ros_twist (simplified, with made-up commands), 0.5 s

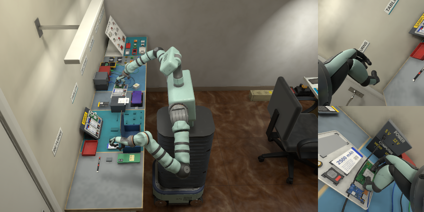R 501 -519 16, 0 8 -100, 99 -10 -1, 11, tips 14 23 91, 15 54 92, 6 38 53. L 430 401 271, 56 5 -83, -82 17 -54, 12, tips 15 -22 90, 14 -56 92, 6 -37 62. Base. Camera 190 1380 1450, -1 -75 -66, -100 2 0

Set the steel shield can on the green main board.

right_twist: {linear: {x: 0.005, y: 0.001, z: -0.011}, angular: {x: 0.04, y: -0.02, z: -0.01}}
right_gripper: {position: 0.000}
right_thumb: {thumb_x: 0.000, thumb_y: 0.000, thumb_z: 0.000}
right_index: {index_x: 0.000, index_y: 0.000, index_z: 0.000}
right_middle: {middle_x: 0.000, middle_y: 0.000, middle_z: 0.000}
left_twist: {linear: {x: 0.000, y: 0.000, z: 0.000}, angular: {x: 0.00, y: 0.00, z: 0.00}}
left_gripper: {position: 0.011}
left_thumb: {thumb_x: 0.000, thumb_y: 0.000, thumb_z: 0.000}
left_index: {index_x: 0.000, index_y: 0.000, index_z: 0.000}
left_middle: {middle_x: 0.000, middle_y: 0.000, middle_z: 0.000}
cmd_vel: {linear: {x: 0.000, y: 0.000}, angular: {z: 0.000}}
